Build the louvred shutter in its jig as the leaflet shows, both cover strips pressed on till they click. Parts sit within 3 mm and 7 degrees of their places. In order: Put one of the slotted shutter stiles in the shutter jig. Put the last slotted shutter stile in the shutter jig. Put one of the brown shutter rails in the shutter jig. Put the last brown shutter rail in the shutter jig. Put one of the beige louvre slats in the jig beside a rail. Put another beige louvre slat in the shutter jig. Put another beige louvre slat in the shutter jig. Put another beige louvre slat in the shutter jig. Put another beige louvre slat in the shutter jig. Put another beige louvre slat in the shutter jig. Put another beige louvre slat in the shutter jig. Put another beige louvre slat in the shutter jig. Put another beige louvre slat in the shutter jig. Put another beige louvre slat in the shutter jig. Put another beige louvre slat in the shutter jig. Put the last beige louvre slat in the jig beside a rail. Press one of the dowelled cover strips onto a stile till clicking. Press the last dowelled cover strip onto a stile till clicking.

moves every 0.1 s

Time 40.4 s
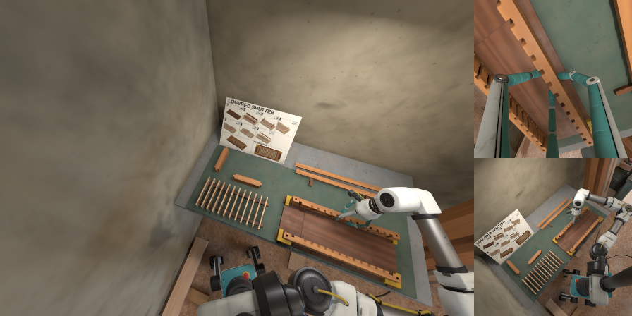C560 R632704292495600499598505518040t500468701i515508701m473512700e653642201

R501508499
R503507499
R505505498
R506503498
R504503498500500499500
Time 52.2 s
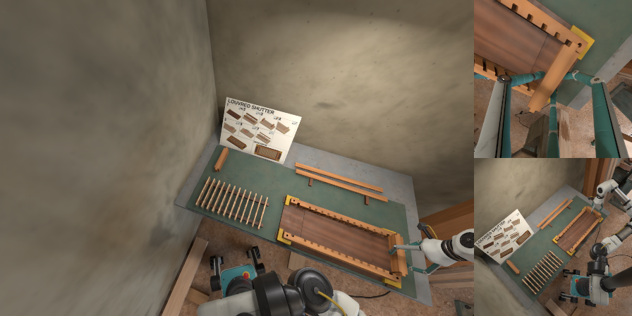C560 R675699253498600494593499464033t500475700i518512699m481512699e641641175

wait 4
R501502500
hold
hold
R502503500501499501500
R502505500502498502500
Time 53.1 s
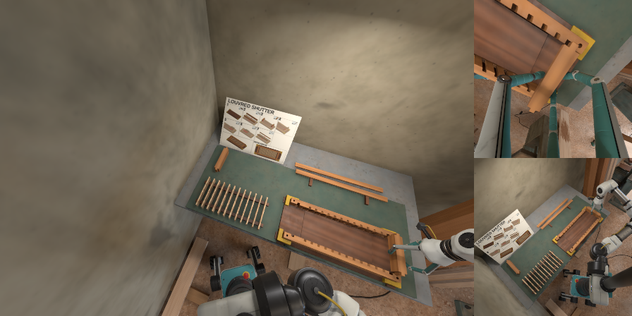C560 R675700254498600494594500465033t500475700i518512699m481512699e641642175

R501507501502498503500
R501508501502498503500
R501507501
R502506500501499502500
R502506499501500501500
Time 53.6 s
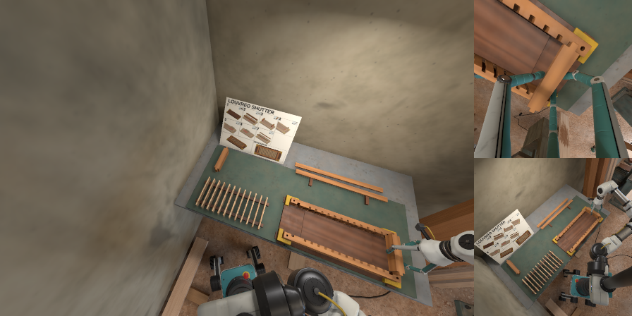C560 R675702254495600496594503467033t500475700i518512699m481512699e641643175

R502507500
R502506501
R502504501501500500500
R502504500503500499500
R501505498505500498500
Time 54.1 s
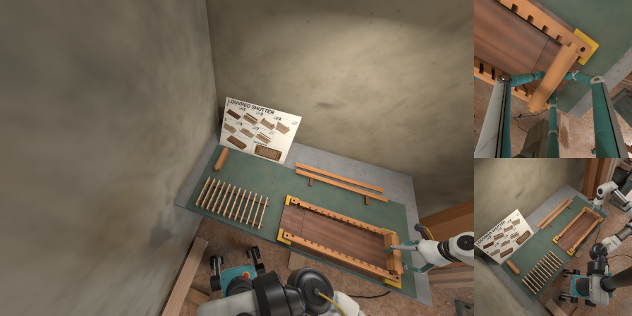C560 R675704255495600498594504467033t500474700i518512699m481511699e640644174

R501505498
R501505498503500499500
R502504499
R502505499
R501504499
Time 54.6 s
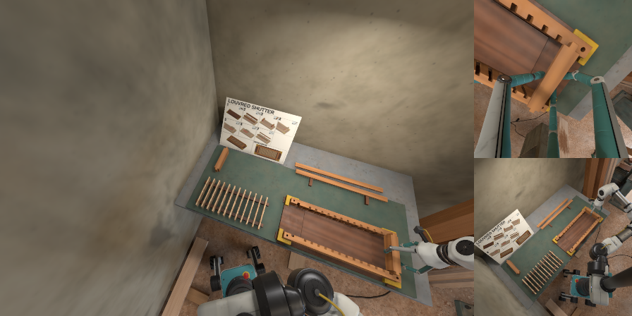C560 R675705254497600502594503467033t500474700i518512699m481511699e639646172

hold
R501503500
R502503500
hold
R501503500e504500505
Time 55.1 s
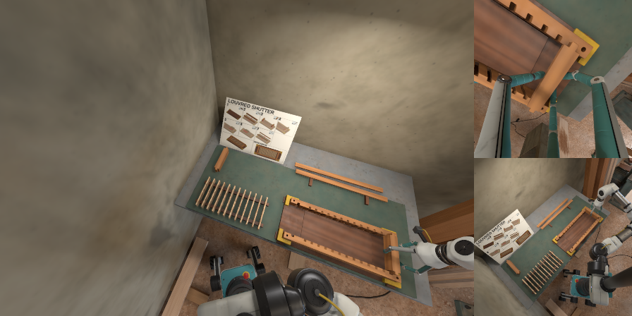C560 R675706254497600502594503467033t500474700i518512699m481511699e639647172

R501503499
hold
hold
hold
R501506500
R501511500
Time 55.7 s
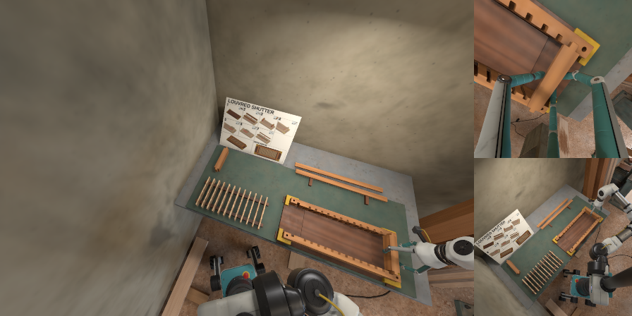C560 R675707255497600502594503467033t500475700i518512699m481512699e639648172

R501515499
R501516499
R501516499
R501515499
R502511500
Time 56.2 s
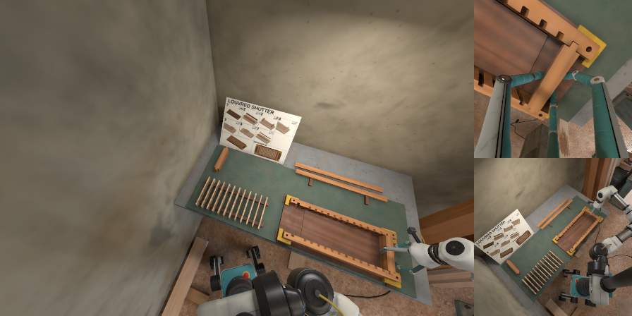C560 R674712254497600502594503467033t500475700i518512699m481512699e638650171

hold
hold
hold
Rt500503499i501499500m500500501
R501500499t500501500m500500501
R501499499t500499500i501500500m499500500
